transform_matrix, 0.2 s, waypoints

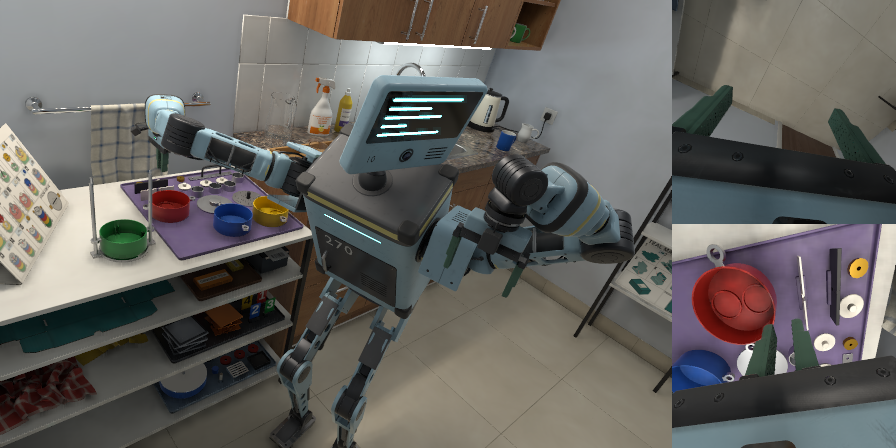R 115 -769 147, 0 0 -100, -25 -97 0, 19. L 305 341 426, 0 0 -100, 0 100 0, 110. Base. Camera 1134 427 921, -78 -38 -50, -53 82 20
right matrix: 0.969 -0.247 -0.002 0.115 -0.247 -0.969 0.002 -0.769 -0.002 -0.002 -1.000 0.147; gripper: 0.019
left matrix: -1.000 0.001 -0.001 0.305 0.001 1.000 -0.002 0.341 0.001 -0.002 -1.000 0.426; gripper: 0.110
base: 0.000 0.000 0.000

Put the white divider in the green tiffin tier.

right matrix: 0.959 -0.284 0.000 0.091 -0.284 -0.959 -0.006 -0.790 0.001 0.006 -1.000 0.113
left matrix: -1.000 0.001 -0.002 0.305 0.001 1.000 -0.001 0.341 0.002 -0.001 -1.000 0.425
